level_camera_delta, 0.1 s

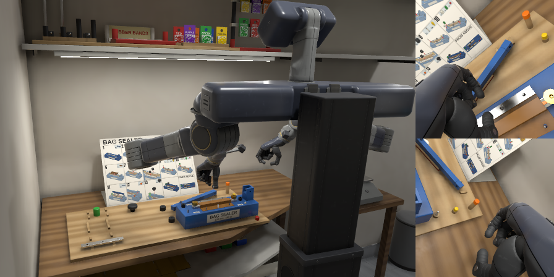R 279 477 1427, 0 100 0, -89 0 46, 10, tips 17 30 107, 18 65 108, 7 44 74, -10 40 66, -22 39 60. L 30 528 1272, 2 99 -11, 41 -11 -91, 13, tips 18 -27 107, 17 -66 108, 6 -43 74, -10 -40 66, -21 -39 60. Base. Camera 657, 1 25 97, 100 -3 0

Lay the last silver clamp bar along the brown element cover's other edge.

R511500499500503500501t500499500i500500500m500500500r500500500l500500500 L500500500500500500501t500500500i500500500m500500500r500500500l500500500 B500500510
